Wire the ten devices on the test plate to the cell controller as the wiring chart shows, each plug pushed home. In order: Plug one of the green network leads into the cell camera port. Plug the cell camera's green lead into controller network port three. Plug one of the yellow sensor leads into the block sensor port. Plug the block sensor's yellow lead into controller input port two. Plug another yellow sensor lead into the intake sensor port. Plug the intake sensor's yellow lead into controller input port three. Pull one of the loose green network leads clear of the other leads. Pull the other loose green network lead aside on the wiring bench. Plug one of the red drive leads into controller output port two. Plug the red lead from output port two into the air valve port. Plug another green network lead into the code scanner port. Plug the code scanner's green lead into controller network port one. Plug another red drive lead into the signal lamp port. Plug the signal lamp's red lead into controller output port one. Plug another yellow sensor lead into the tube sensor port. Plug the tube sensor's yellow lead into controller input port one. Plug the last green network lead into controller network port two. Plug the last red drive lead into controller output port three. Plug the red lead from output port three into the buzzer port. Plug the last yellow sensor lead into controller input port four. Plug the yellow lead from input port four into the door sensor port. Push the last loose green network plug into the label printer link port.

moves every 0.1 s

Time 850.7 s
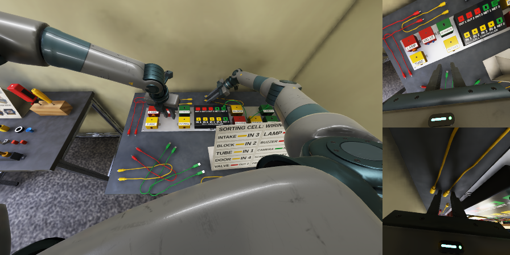C559 R526680413433574495508500400028e591594340 L471633341505598519597499476028e397525306 E481558

hold
hold
hold
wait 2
R501484498500500499500
R502469497501499497500
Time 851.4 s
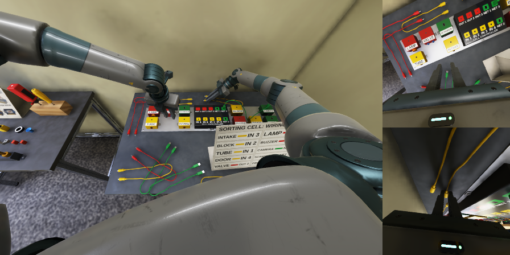C559 R526678413434575495508500400013e591594340 L471633341505598519597499476028e397525306 E481558

R504458497501497491500
R504456496502495485500
R505458496502494481500
R506461496503494479500
R508463495503494478500
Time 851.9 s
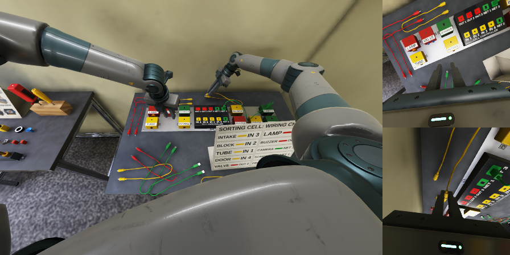C559 R528661412454588494515501401013e599578343 L471633341505598519597499476028e397525306 E481558

R511465494503494478500
R513466492503494478500
R516468490504493479500
R519470489504493479500
R522473488505493479500
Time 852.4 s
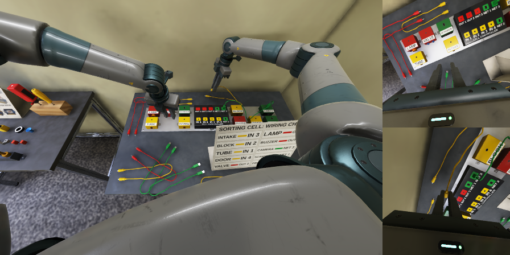C559 R535647408484599496524500403013e599563346 L471633341505598519597499476028e397525306 E481558

R525477487505494478500
R527481485506494478500
R529486485506494479500
R531489484506494479500
R531493484506494479500
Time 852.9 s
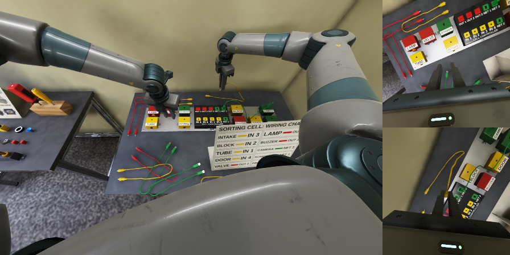C559 R548641403515599506533500406013e601555346 L471633341505598519597499476028e397525306 E481558

R532496483507494479500
R531499483508493480500
R531501483508493480500e502497499
R531502483508494480500e500499500
R531504484509494480500e498501501
